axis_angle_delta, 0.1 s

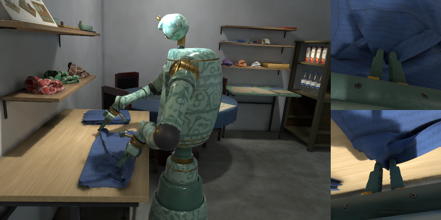R 499 -251 851, 58 5 -81, -6 100 2, 15. L 317 215 845, 58 0 -82, 1 -100 1, 11. Base. Camera 173 1282 1397, -5 -96 -26, -100 4 5

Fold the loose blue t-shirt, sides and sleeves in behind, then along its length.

right position: -0.5 0.1 0.0; gripper: 2.9
left position: -0.6 0.0 0.0; rotation: 0.73 -0.68 0.08 0.5; gripper: 2.4
base: 0.0 0.0 0.0
